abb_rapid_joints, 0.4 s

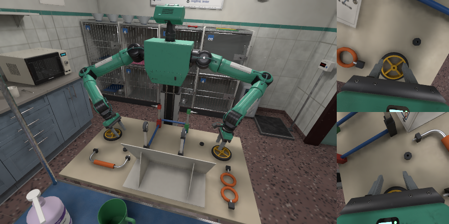R joints 41 59 -69 109 -95 54 -36, 474 -214 84, 0 53 -85, 96 -23 -14, 57. L joints 26 79 -53 112 -103 64 -49, 424 430 97, 1 -16 -99, -98 -17 2, 55. Torso joints 759. Base. Camera 1204 249 761, -84 -17 -52, -23 97 5
T_ROB_R: MoveAbsJ [40.9,58.9,-69.1,108.6,-94.8,54.3,-36.5], vmax, fine, tool0;
T_ROB_R: g_MoveTo 57.1;
T_ROB_L: MoveAbsJ [25.7,78.5,-53.2,112.4,-102.9,64.3,-49.5], vmax, fine, tool0;
T_ROB_L: g_MoveTo 55.1;
Set_torso [758.9];
Set_base [0.0,0.0,0.0];

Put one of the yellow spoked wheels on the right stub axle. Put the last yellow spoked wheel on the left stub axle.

T_ROB_R: MoveAbsJ [44.8,62.5,-71.8,115.1,-107.5,66.1,-21.1], vmax, fine, tool0;
T_ROB_R: g_MoveTo 56.1;
T_ROB_L: MoveAbsJ [24.3,77.9,-55.5,113.4,-114.8,67.3,-42.1], vmax, fine, tool0;
Set_base [-0.1,0.1,0.0];
